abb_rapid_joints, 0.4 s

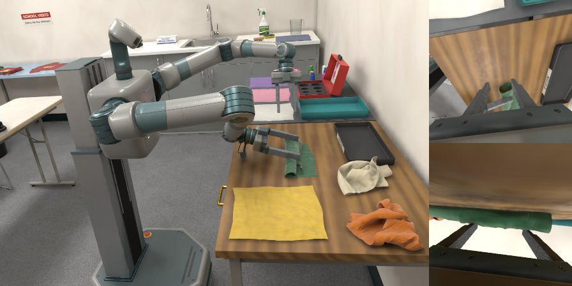R joints 100 4 -127 114 -161 96 136, 694 19 869, 96 -2 -27, 4 100 8, 128. L joints 106 46 -101 85 118 -78 -54, 670 247 940, 0 -37 -93, 100 0 0, 60. Torso joints 574. Base. Camera 604 -1266 1497, -16 89 -42, 99 14 -9
T_ROB_R: MoveAbsJ [100.0,3.8,-126.6,113.8,-161.5,95.6,135.7], vmax, fine, tool0;
T_ROB_R: g_MoveTo 127.7;
T_ROB_L: MoveAbsJ [105.8,45.7,-101.3,84.8,118.2,-77.6,-53.6], vmax, fine, tool0;
T_ROB_L: g_MoveTo 60.4;
Set_torso [573.6];
Set_base [0.0,0.0,0.0];

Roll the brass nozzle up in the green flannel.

T_ROB_R: MoveAbsJ [99.4,4.1,-126.6,113.3,-161.7,94.9,136.2], vmax, fine, tool0;
T_ROB_R: g_MoveTo 128.0;
T_ROB_L: MoveAbsJ [105.8,45.6,-101.3,84.6,118.3,-77.7,-53.7], vmax, fine, tool0;
Set_base [-0.2,0.2,0.0];
